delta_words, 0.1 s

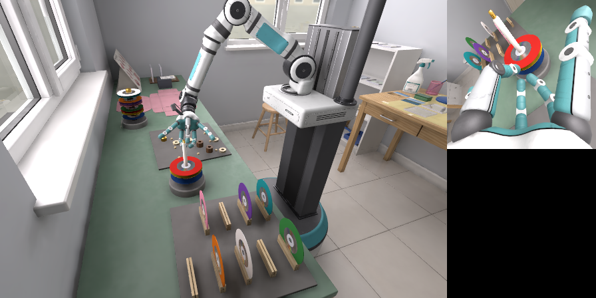R -136 474 781, 8 42 -91, -11 91 41, 18, tips 0 -17 146, 103 -33 138, 11 13 146, -11 13 147, -99 -32 140. Base. Camera 606, 1 54 84, 100 -2 0

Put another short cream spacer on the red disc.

R left 7 down 3 away 21 tipaway 8 ccw 1 tipleft 5 open 19t500490500i505498496m507510500r495509500l488496491 B500500500
